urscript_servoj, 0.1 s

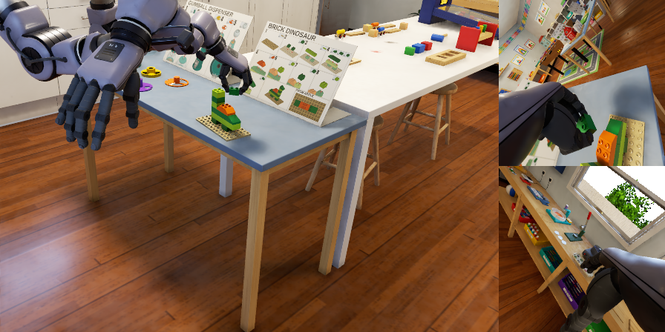R joints 40 -4 75 -51 -107 67, 574 -363 346, -3 -14 -99, 9 -99 13, 96, tips 15 -12 123, 26 105 124, 5 106 125, -16 106 122, -40 102 103. L joints -7 9 109 -17 -72 21, 422 389 152, -8 22 -97, -93 -36 -1, 26, tips 15 -25 124, 22 -66 125, 5 -65 125, -12 -42 56, -28 -39 52. Torso joints 621. Base. Camera 1041 -899 677, -34 80 -49, 90 42 6
servoj([0.6975, -0.0686, 1.3145, -0.8864, -1.8682, 1.1734]) # right
rq_move(0) # right
set_thumb([0.015, -0.012, 0.123]) # right
set_index([0.026, 0.105, 0.124]) # right
set_middle([0.005, 0.106, 0.125]) # right
set_ring([-0.016, 0.106, 0.122]) # right
set_little([-0.040, 0.102, 0.103]) # right
servoj([-0.1216, 0.1616, 1.9082, -0.2899, -1.2594, 0.3716]) # left
rq_move(186) # left
set_thumb([0.015, -0.025, 0.124]) # left
set_index([0.022, -0.066, 0.125]) # left
set_middle([0.005, -0.065, 0.125]) # left
set_ring([-0.012, -0.042, 0.056]) # left
set_little([-0.028, -0.039, 0.052]) # left
set_torso([0.621])
set_base([0.000, 0.000, 0.0000])

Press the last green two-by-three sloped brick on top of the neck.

servoj([0.6966, -0.0690, 1.3154, -0.8873, -1.8679, 1.1734]) # right
servoj([-0.1301, 0.1497, 1.9387, -0.3768, -1.3624, 0.5109]) # left
rq_move(225) # left
set_thumb([0.017, -0.049, 0.116]) # left
set_index([0.021, -0.053, 0.121]) # left
set_middle([0.005, -0.053, 0.120]) # left
set_little([-0.027, -0.040, 0.052]) # left
